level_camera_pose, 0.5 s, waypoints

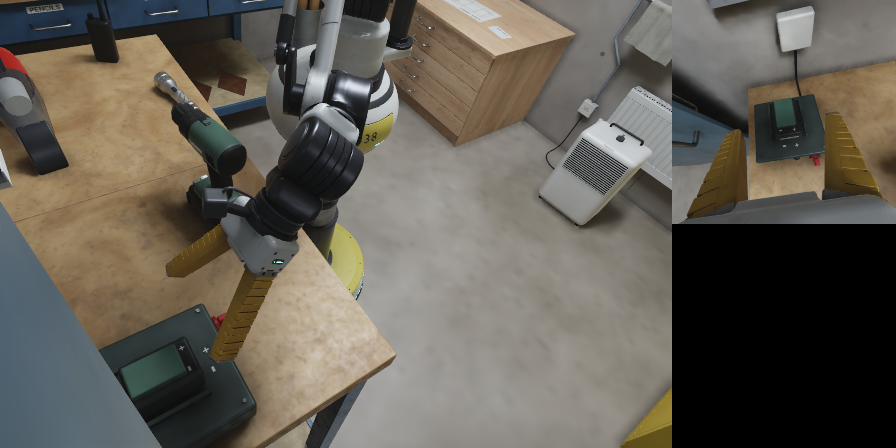R -104 519 265, -52 77 -36, -57 0 82, 111. Camera 722, 12 76 64, 99 -15 0
R474630316448577464443500582111

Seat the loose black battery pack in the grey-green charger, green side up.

done
